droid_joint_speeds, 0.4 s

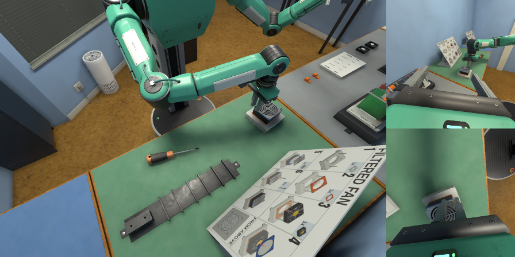R joints 73 8 -74 83 -109 101 167, 600 48 78, 0 0 -100, -99 12 0, 20. L joints 23 46 28 99 -70 89 -53, 542 466 324, 52 -83 -18, -85 -48 -23, 110. Torso joints 616. Base. Camera 884 -404 630, -49 27 -83, 53 85 -4

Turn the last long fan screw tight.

[0.04, -0.01, 0.02, 0.01, 0.03, 0.04, 0.02, 0.78, 0.00, 0.00, 0.00, 0.00, 0.00, 0.00, 0.00, 0.00, 0.000, 0.000, 0.000, 0.000]
